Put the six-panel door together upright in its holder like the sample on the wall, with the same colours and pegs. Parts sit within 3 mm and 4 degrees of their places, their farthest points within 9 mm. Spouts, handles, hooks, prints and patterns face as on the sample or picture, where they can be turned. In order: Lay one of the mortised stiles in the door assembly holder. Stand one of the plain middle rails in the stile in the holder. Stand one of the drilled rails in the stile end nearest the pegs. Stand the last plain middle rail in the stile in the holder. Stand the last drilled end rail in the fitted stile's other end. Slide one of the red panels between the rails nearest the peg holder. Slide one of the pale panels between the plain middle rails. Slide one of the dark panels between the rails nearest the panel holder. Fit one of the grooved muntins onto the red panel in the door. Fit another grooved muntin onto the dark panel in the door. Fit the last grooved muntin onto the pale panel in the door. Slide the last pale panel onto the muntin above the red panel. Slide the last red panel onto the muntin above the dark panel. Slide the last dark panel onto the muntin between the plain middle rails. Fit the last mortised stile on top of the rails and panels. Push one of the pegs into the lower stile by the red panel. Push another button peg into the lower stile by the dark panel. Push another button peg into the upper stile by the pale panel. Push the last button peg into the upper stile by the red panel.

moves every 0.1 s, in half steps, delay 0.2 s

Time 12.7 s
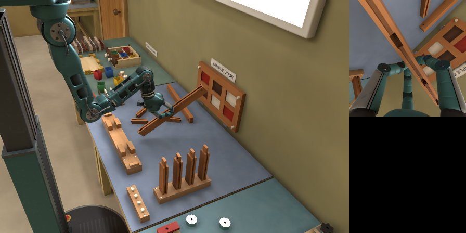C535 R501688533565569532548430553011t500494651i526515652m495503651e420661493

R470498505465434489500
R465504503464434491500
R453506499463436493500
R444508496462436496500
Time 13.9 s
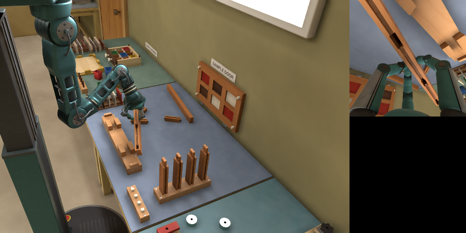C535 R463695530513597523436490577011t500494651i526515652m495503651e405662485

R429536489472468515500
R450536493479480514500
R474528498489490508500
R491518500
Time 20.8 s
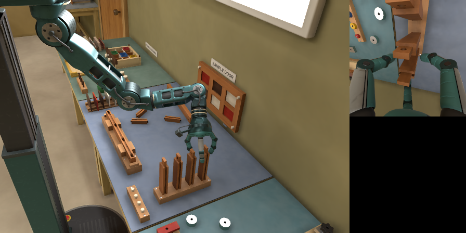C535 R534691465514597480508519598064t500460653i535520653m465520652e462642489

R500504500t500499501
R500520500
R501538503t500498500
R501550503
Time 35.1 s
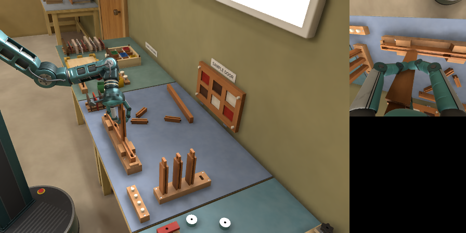C535 R445688511517598486504513599012t500494646i507504646m475514653e372639522

R501516498
hold
hold
hold
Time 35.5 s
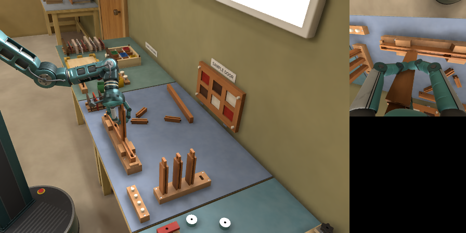C535 R445689511518597486503513599012t500494646i507504646m475515653e372639522

R498524499
R498536499
R498542499
R500542500
R500532500
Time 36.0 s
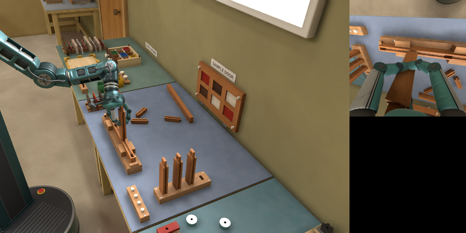C535 R445691511518597486504513599012t500494646i507504646m475515653e372639522

hold
hold
R500526500500498504500
R500530500
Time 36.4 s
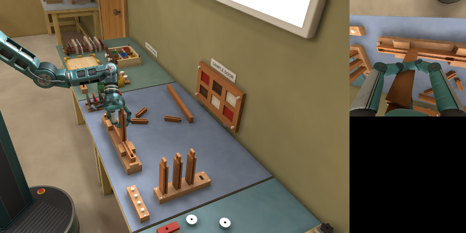C535 R445694511518597486504513599011t500494645i507504646m475515653e372639522

R498536499
R498538499t500510494i480489486
hold
hold
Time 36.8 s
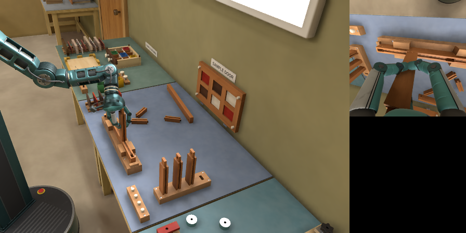C535 R445695511519597487503513599011t500495645i506504646m475515653e372639522

hold
R498530499
R497530496
hold
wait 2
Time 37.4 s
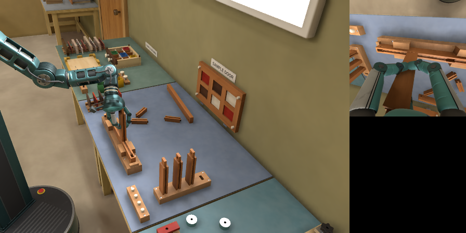C535 R445695511519597487503513599011t500495645i506504646m475515653e371639521

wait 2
R497524496t500506496i484491489m534481480
R496516498t500492502i499500499m519489491
R496506498t500477506i518511505m501500498
R496496498t500471507i525515507m494504500
R496486498t500475505i528516506m492504500
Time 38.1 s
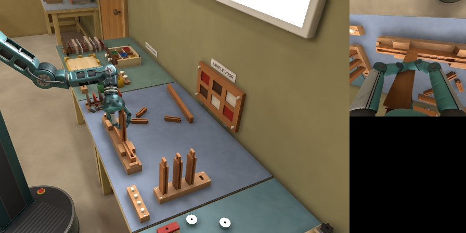C535 R445695511519597487503513599012t500493645i506504646m474515653e371640521

R496476498t500487502i515509503m493504500
R498460499i505503500m497502500
R498446499
R502428501m501499500
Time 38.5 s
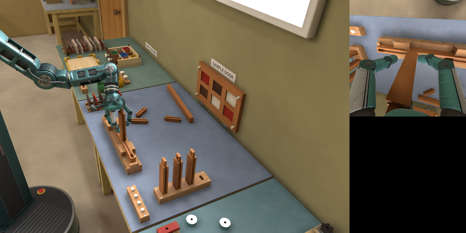C535 R445693511517598487503513599057t500464652i532519653m468518652e371640521

R500414504
R491408522497496501500
R480414544494490499500
R478434563494484499500
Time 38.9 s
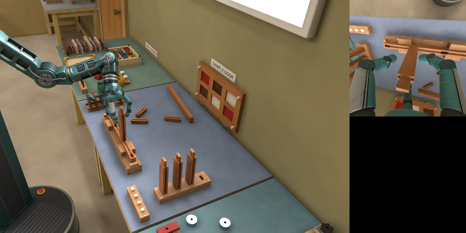C535 R445679511517598487503513599058t500463653i532519652m468519652e372638522

R483458574497482501500
R490490587503484504500
R496512592508486506500
R500526585512490508500
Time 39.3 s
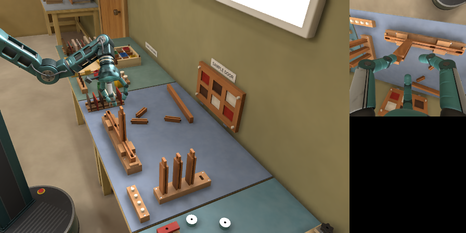C535 R441665522518597485493516598058t500463653i532519652m468518652e372637528

R500528572513492509500
R499524551510496507500
R497516532506498505500
R499506515
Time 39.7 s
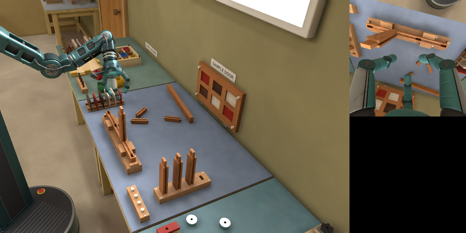C535 R441668540514599493485509598058t500463653i532519652m468518652e373634535

hold
hold
hold
hold
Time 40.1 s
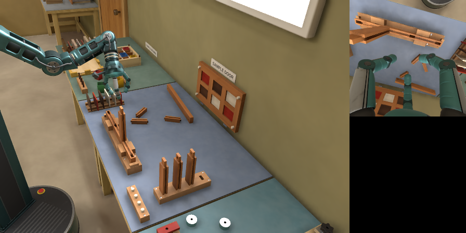C535 R440670544512599496484506598058t500463653i532519652m468518652e373632537

hold
B505500497
B513500493
B524500487
R506504496502500501500 B534499481
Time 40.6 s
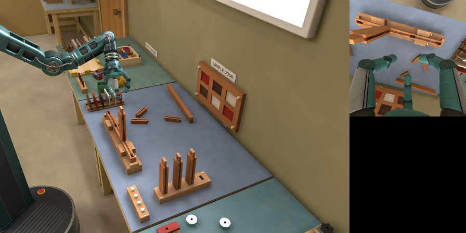C535 R441670543512599496484506599058t500463653i532519652m468518652e374632536

B543499475
R508504493 B551499472
B558498470
B563498465
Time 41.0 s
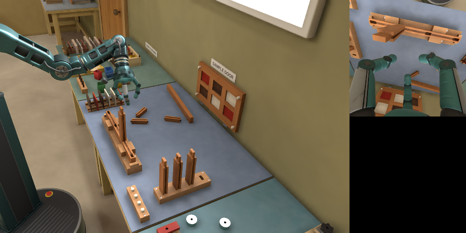C535 R456670529512599495490506599058t500463653i532519652m468518652e386633527

B568498463
B571498462
B573497460
B573497459
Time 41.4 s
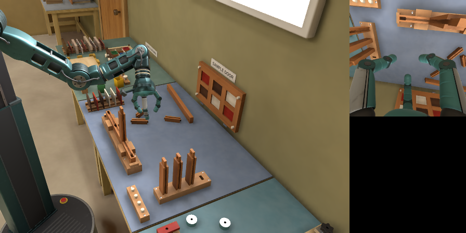C535 R481670502511599494499506600058t500463653i532519652m468518652e410633508

B572497461
B570497463
B566498465
B560498469
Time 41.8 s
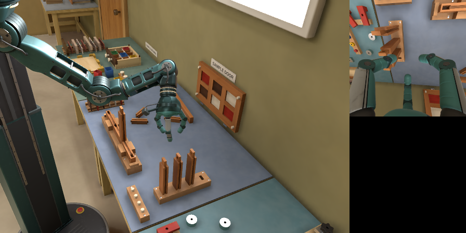C535 R505671467511599493511506599058t500463653i532519652m468518652e435633482

B553498471
B546498474
B537499481
B528499487
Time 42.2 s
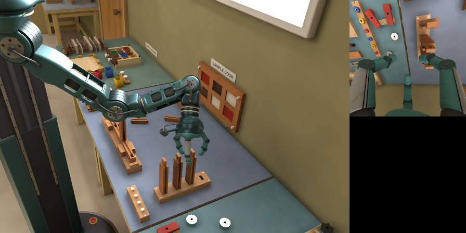C535 R522671438510599492520505598058t500463653i532519652m468518652e454632458

R496498507 B518499491
R496498507
hold
R496496504
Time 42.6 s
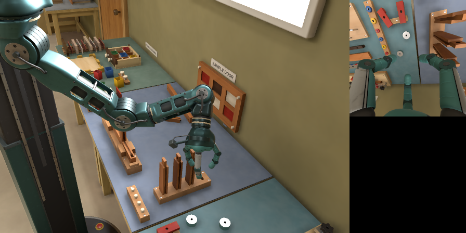C535 R528671425509599492524505597058t500463653i532519652m468518652e463632446

hold
hold
hold
hold
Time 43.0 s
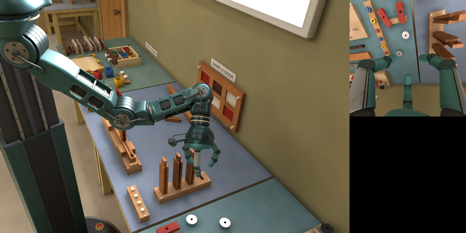C535 R527670427510599492524506597058t500463653i532519652m468518652e463632446

hold
hold
R498502513500496500500 B500500500
R501506525502494501500
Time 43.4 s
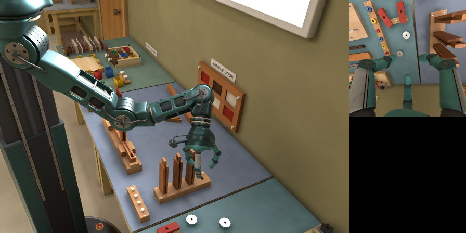C535 R528671426510599492524506597058t500463653i532519652m468518652e463632446

R501512543504488500500
R500518563506484501500
R494526584508482502500
R487530598509482504500
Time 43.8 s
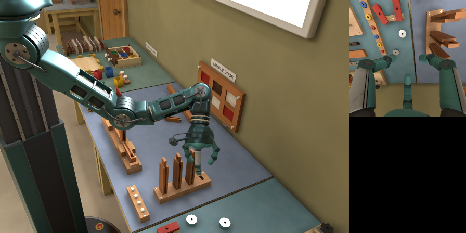C535 R528672432510599494518504598058t500463653i532519652m468518652e462633448

R477542596508486506500
R471550580505490507500
R472552555505496507500
R481546533
